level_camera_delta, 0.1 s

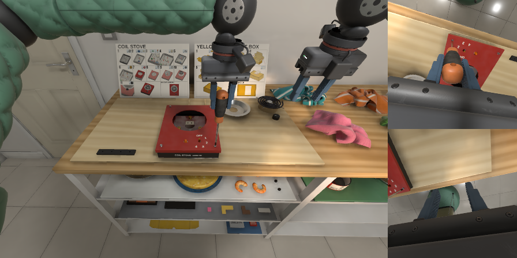R 305 211 378, 0 99 14, 100 0 -2, 50. L 74 231 370, 0 100 -3, -100 0 -3, 32. Base. Camera 476, 0 66 75, 100 0 0

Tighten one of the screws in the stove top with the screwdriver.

R500500500 L499500500500441500490 B500500500
